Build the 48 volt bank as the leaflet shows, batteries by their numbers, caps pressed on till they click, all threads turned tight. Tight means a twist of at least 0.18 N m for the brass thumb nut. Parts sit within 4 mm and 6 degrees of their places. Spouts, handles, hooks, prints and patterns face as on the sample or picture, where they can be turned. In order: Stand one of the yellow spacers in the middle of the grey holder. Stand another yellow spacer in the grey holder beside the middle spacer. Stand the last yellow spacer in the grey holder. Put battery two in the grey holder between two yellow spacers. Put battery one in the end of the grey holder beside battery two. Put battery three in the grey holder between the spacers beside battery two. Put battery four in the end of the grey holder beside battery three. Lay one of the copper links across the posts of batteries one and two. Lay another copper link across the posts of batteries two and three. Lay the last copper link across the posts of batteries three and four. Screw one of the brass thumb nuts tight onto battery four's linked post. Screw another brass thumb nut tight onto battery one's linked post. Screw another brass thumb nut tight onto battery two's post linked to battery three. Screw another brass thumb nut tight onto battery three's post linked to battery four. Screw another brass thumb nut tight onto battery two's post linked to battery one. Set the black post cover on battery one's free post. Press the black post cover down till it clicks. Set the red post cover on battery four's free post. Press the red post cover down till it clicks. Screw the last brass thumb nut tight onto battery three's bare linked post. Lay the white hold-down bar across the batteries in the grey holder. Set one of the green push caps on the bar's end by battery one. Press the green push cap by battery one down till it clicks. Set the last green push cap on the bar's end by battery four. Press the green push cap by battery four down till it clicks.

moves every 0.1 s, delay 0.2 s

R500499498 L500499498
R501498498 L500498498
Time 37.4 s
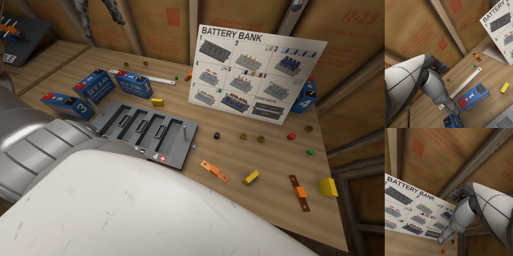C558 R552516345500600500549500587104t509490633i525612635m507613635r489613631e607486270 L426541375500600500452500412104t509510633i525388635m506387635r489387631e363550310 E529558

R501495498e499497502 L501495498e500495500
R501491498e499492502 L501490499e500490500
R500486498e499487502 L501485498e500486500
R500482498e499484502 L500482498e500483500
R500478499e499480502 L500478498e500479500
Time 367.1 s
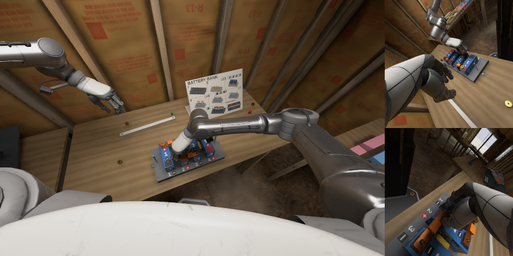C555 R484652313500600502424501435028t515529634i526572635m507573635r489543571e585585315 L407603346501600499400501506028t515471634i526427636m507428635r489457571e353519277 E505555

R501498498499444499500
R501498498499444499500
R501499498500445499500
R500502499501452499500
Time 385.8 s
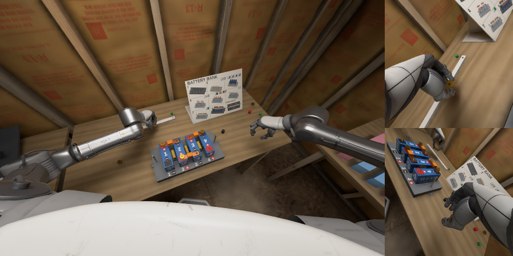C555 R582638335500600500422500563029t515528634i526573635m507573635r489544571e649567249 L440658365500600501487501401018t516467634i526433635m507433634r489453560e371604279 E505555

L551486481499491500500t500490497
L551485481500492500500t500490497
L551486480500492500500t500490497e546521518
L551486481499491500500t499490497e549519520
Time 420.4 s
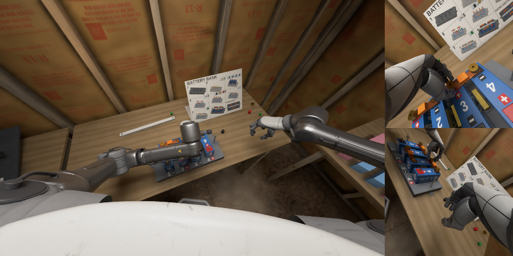C555 R581639335500600501422499563029t515528634i526573635m507573635r489544571e648567249 L492655346500600500526500403021t515469635i526432636m507431635r489457571e416624293 E505555

Lt503471490i498513495m499511495r500500498
L499500499500508500500t506453476i496522490m499519489r500500497e490494506
L499499499500527500500t508447469i496526488m498523487r500500497
L498499500500544500500t507449469m498524487r500500497
L498499500500552499500t507449470i497526488m496525487r500500497e445460517
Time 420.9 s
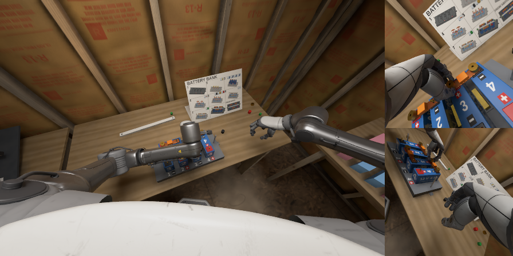C555 R581639335500600501422499563029t515528634i526573635m507573635r489544571e648567249 L492655346500600500522500402016t516466634i525434635m507433634r489457569e415623293 E505555

L498499499499554499500t507452472i497524489m494523488r500500497
L498499500499554499500t506456477i498522491m496520490r500500497
L498499500500553499500t504462482i500519492m497517492r500499497e468444528
L498500499500553499500t503467486i501516494m497515494r500499497
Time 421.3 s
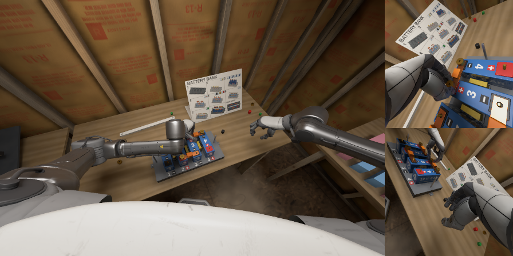C555 R582639335500600501422499563029t515528634i526573635m507573635r489544571e648567249 L492655346499600500447500415016t516466634i522434635m509433634r489457565e391604303 E505555

L499500499499551499500t503470488i500514495m500513495r500499497
L499500499499547499500t502472489i499513495m500511495r500499498
L500500498498543499500t502474490i498512496m501509496
L500500498499540500500t501475491m502506497r500498499
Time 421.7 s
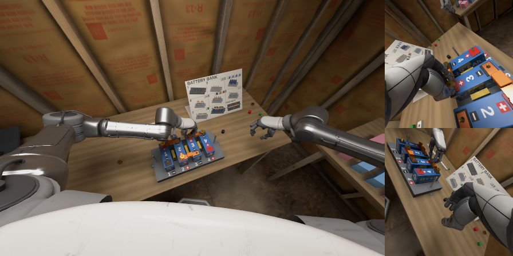C555 R582638335500600501422500563029t515528634i526573635m507573635r489544571e649567249 L492655346500600501404500473015t516466634i526434635m504436634r489455561e387578318 E505555

L500501499499538501500t501473490i497516495m502508496e536458531
L501501498499538502500t501471488i497518493m502509495e529494516
L501501495498543502500t501472489i496522492m501510496
L500500494499550502500t501474490m501507498
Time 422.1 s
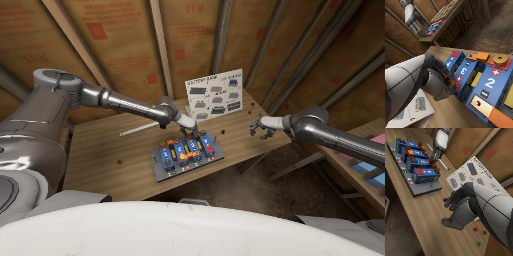C555 R582639335500600500422500563029t515528634i526573635m507573635r489544571e648567249 L492655347502600502402501521014t516464633i526431636m505437634r489453560e396560328 E505555

L499500494499553502500t500475490i496520493m501506498
L499500494499554502500t500477491i497516495m501505498e551509514
L498501495499554501500t499479493i497515496m501503499e553504513
L497501496499554501500t499481494i497513496m501502499e552502510
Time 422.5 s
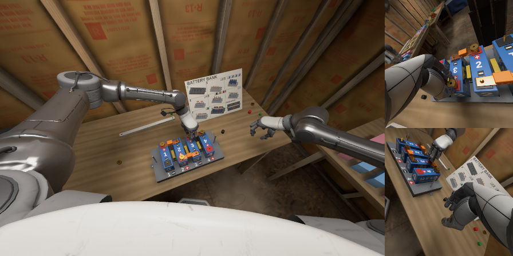C555 R581639335500600500422500563029t515528634i526573635m507573635r489544571e648566248 L492655346501600501443500582013t516464634i527432636m506438634r489453560e413566333 E505555

L496500496500553501500t499483495m501501500e548501507
L496500497500552501500t499486496i498510497m501501500e545499505
L496500498500538501500t499494499i499504499m500501500
L496500499500519502500t500499500i500499500m500500499
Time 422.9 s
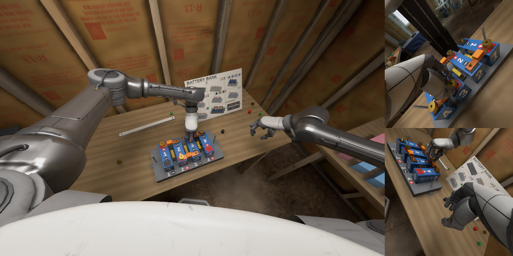C555 R581638335500600501422499563029t515528634i526573635m507573635r489544571e647566248 L492655345501600500507500600014t516465634i527432636m506437634r489453560e427566337 E505555

L495501499500507501500t500500499m500500499
Lt500500499i500499500m500499500
Li500499500m500498500
Lt500500499i500497500m500496501
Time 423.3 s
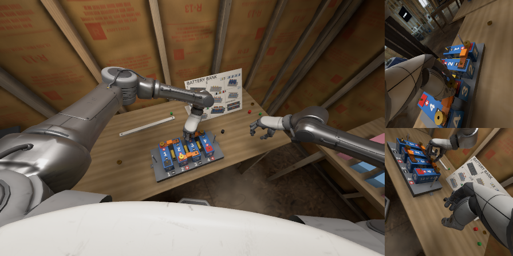C555 R581638335500600501422499563029t515528634i526573635m507573635r489544571e647567249 L492655345501600499542500591018t515468634i527431636m506437634r489453560e435565338 E505555

Lt499504500i500494500m500491501r500501502
Li499496500m501491501r500501505
Lr500501506
L500495499500495500500i499501499m501498500r500501506
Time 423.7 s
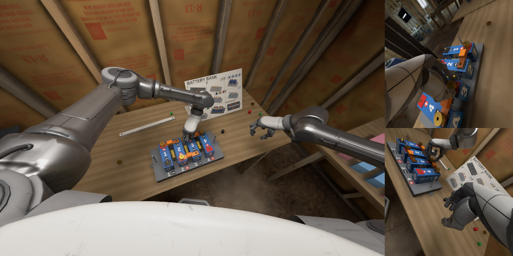C555 R581638335500600501422499563029t515528634i526573635m507573635r489544571e648567248 L491655345500600499542501591026t515471634i527427636m506431635r489454561e435565337 E505555

L500488499500487500500t500499500r500501505
L499488499501473500500m500501500r500502504
L498493499501458500500r500501503e468498497
L498498498500448500500r500501502e460501494
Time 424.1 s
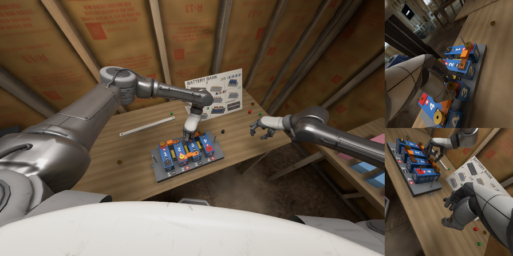C555 R581638335500600501422499563029t515528634i526573635m507573635r489544571e648567248 L492652345500600500530500595029t515472634i526427635m507427635r489455569e430564337 E505555

L498499499499445499500
L499500499500445499500e452501488
L499500499500445499500e453494487
L499499498500447499500
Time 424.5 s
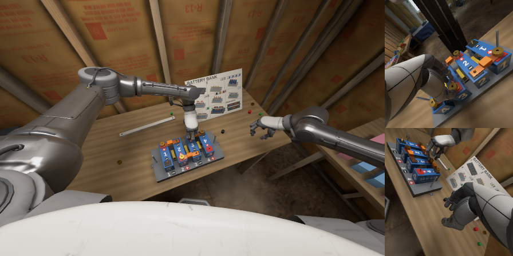C555 R581638335500600501422499563029t515528634i526573635m507573635r489544571e648567248 L492652345499600500459500591028t515471634i526427635m507428635r489457571e413564334 E505555

L498499499501450499500
L498500499501454499500
L500499498500458498500e472506485
L501499496500461498500e469532476
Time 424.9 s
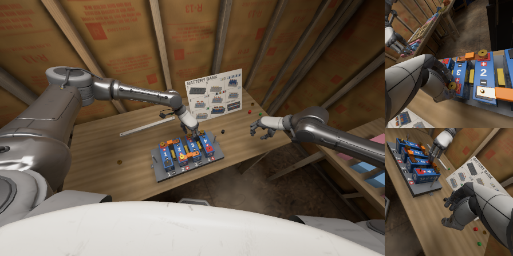C555 R582639335500600501422499563029t515528634i526573635m507573635r489544571e648567248 L492652346498600500408498539028t515471634i526427635m507428635r489457571e398559330 E505555

L500500496501460498500e470556466
L499500497502454499500e476572457
L499500499502447499500
L499499500502444499500
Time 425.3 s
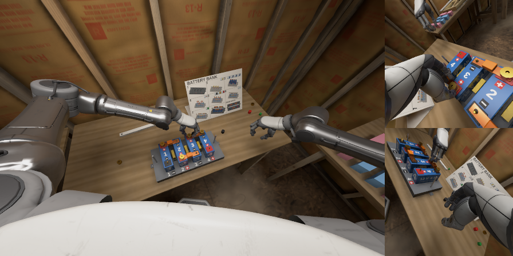C555 R582638335500600500422499563029t515528634i526573635m507573635r489544571e648566248 L492652345499600499401499490028t515471634i526427635m507428635r489457571e388570321 E505555

L500499500502444499500
L500500500502444500500e535557476
L500500499501444501500
L500499499501445501500
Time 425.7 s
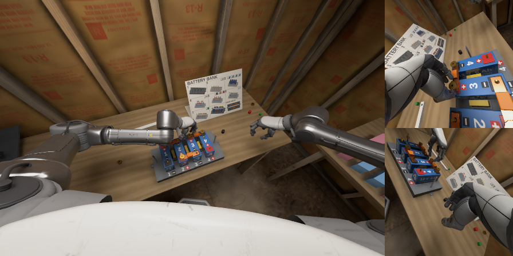C555 R582638335500600501422499563029t515528634i526573635m507573635r489544571e649567249 L492652346501600499444500417028t515471634i526427635m507428635r489457571e393605303 E505555

L500502498501450501500e556537487
L500507498501462501500
L499510498501477502500t500498500i500502500m500502500
L498508498501489502500t501496500i500504500m500504500
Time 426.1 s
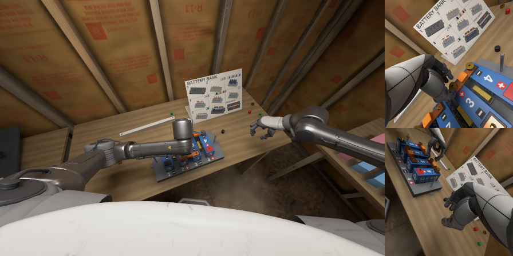C555 R581639335500600501422499563029t515528634i526573635m507573635r489544571e648567249 L492652346501600499514499401028t515471634i526427635m507428635r489457571e412620297 E505555

Lt501496500i500504500
L499500499t501496500i500504500m500504500
Lt500501500i500504500m500504500
Lt501485496i499507498m500506498r500500499
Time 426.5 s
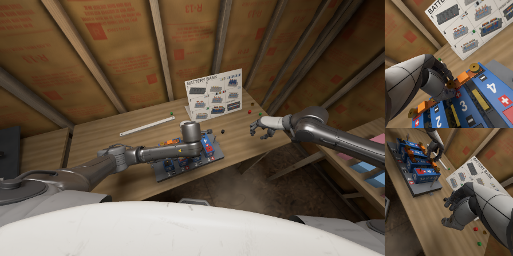C555 R581639335500600501422499563029t515528634i526573635m507573635r489544571e648567249 L492655346500600500528500404021t515469634i526431635m507431635r489457571e416622295 E505555

L500500499500509500500t504467486i497515494m499514493r500500497
L500500499500529500500t507452474i496522490m499521488e466481510
L499499500500547499500t507452472i496524489m499522488r500500497
L498499500500555499500t507451471i496526489m498522488r500500497
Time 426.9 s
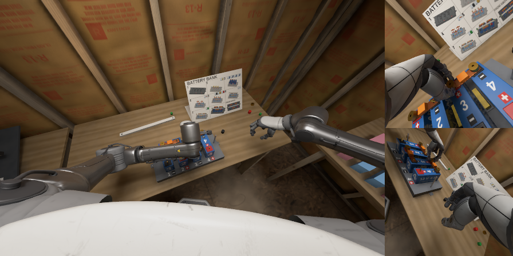C555 R581639335500600501422499563029t515528634i526573635m507573635r489544571e648567249 L492656346499600500511500401016t516465633i525433635m507434634r489457569e410619297 E505555

L499499499499557499500t507452471i496526488r500500497e449451520
L499499499499557499500t506454473m500519489r500500497
L500499498499557499500t505457476i500525489m498518490r500499497
L501499497499557499500t504460479i499521492m497516492r500499497e487428540
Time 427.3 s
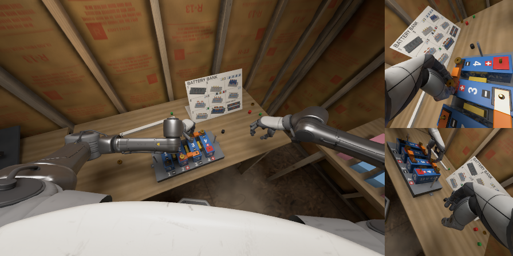C555 R582638335500600501422499563029t515528634i526573635m507573635r489544571e649567249 L492655346499600501444500417015t516464633i522432635m508435634r489457566e394606303 E505555

L502499497499553499500t503464483i500518493m498514493r500499497
L501499498499543499500t503467484i501518493m500512494
L501499496499535500500t502469486m501509495r500499498
L501500496499531501500t501472488i498517494m500507496e537440536
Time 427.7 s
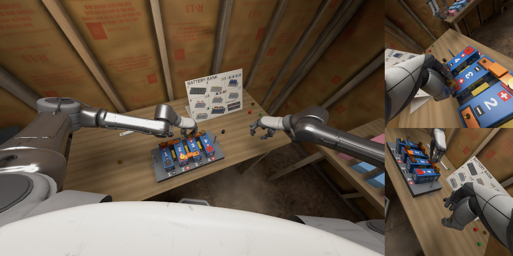C555 R582639335500600500422500563029t515528634i526573635m507573635r489544571e649567248 L492655346501600501401501486014t516464633i525431635m506438634r489455562e389571320 E505555

L500500497499531502500t501474489r500498499e537463527
L501500496499533502500t501473488i498519493e525496513
L501500494499535502500t501473488i497521492e522518507
L500500494498538503500t501471487i497523491m500508494e525520507
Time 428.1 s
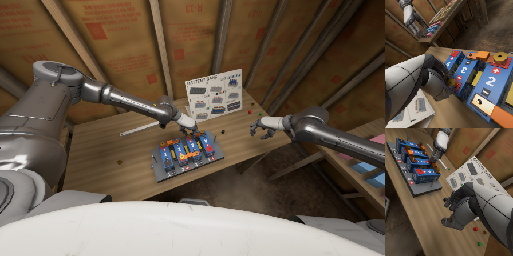C555 R582639335500600501422499563029t515528634i526573635m507573635r489544571e648567248 L491655347502600502403501523014t516463633i525429636m506437634r489454560e397556329 E505555

L500501494499546503500t501471487e537517511
L500500494499554503500t501470486i498524491m500510493e549514514
L500500494499558503500t501467484i498524490m500511493e556510514
L498499495500558503500t502462481i497525490m500514493e557507512
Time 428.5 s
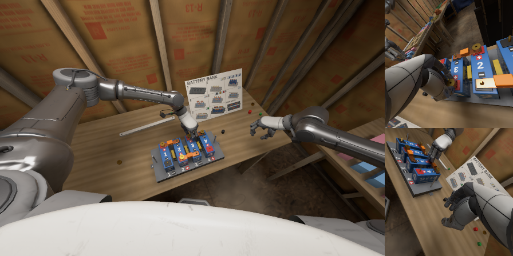C555 R582638335500600500422500563029t515528634i526573635m507573635r489544571e648566248 L492655346503600501431501573014t516463633i525430635m505436634r489453560e405562331 E505555

L496499495500558503500t502461480e555503509
L495499496500558503500t502462481m501505498e552500506
L494499497500557502500t502464482i494523491m501502499e546498504
L494499498500551502500t500475490i496515495m500501499e539492503
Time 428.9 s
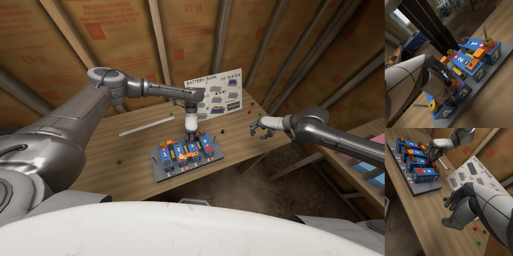C555 R581639334500600500422499563029t515528634i526573635m507573635r489544571e647566248 L492655345502600500517500599010t516463633i528432635m505443631r489453560e430564337 E505555

L493499499501533502500t500494498i499504499m500501499e525493502
L493499500501514502500t500501500i501500500m499500500e511498500
Lm500499500e506501500
Lt500501500i501500500m500498500
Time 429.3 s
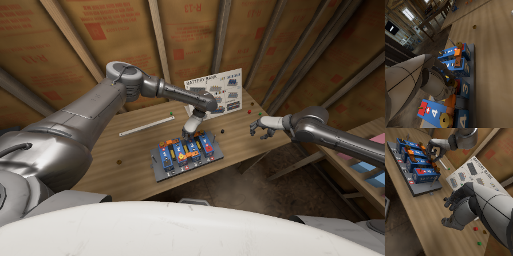C555 R581639335500600501422499563029t515528634i526573635m507573635r489544571e647567249 L492655345501600499561500579012t516464633i528430635m505443630r489453560e439562338 E505555

Li500499500m500497500
L494499501500501501500t499503500i500496500m500494501
Lt499505500i500495499m501493501
Li500497500m501492501
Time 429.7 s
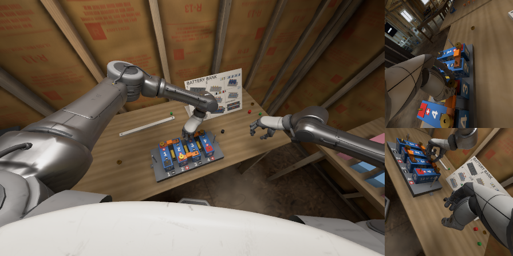C555 R581638335500600501422499563029t515528634i526573635m507573635r489544571e647567249 L492655345501600499562500579013t516465633i529429635m504443630r489453560e440561338 E505555

L494499500501498501500t499506500i500501500m501492501
L494499500501491501500t499507501m501491502
L495499501501480501500
L498499500500463500500t499505501i499501500m501495503r500501502
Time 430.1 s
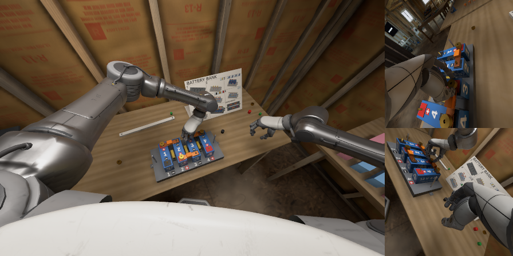C555 R581638335500600501422499563029t515528634i526573635m507573635r489544571e647567249 L492655345500600499560500580020t516468632i529426635m505437630r489453560e440561339 E505555

L499500499500450500500t500494500i496504499r500503510e469505497
L499499499500443500500t501483497i496508498m501502501r500503507
L499499499500442500500t500501501i498499500m501496502r500501505e455500494
L498499498500442499500t499501501i500498501m500498501r500500504
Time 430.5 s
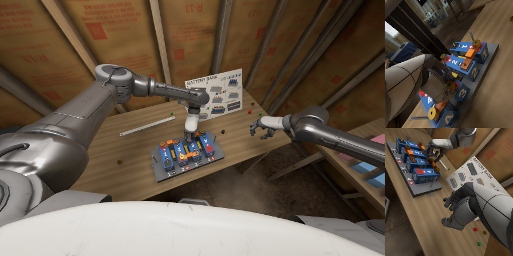C555 R581639335500600501422499563029t515528634i526573635m507573635r489544571e648567248 L492656345499600500496500600020t516467633i525431634m506431634r489456568e427563337 E505555

L498499498500447499500t500493499i500502500m500502500r500500501e454496490
L498499498500460499500t500502501i500498501m500499501
L499499498499475499500t500501501i500500501m500500501r500500501
L500500498500488499500t500502500i500503500m500499500
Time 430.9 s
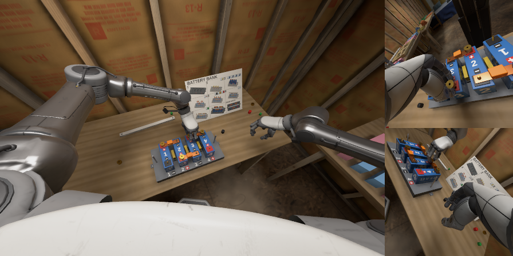C555 R581638335500600501422499563029t515528634i526573635m507573635r489544571e648566248 L492655346499600500435499576020t516467634i525431635m507430635r489456570e412561335 E505555

L500501499i500506500
Li500506500
Lt500497500i500501500m500501500
Lt501487497i499505498m500506499r500500498
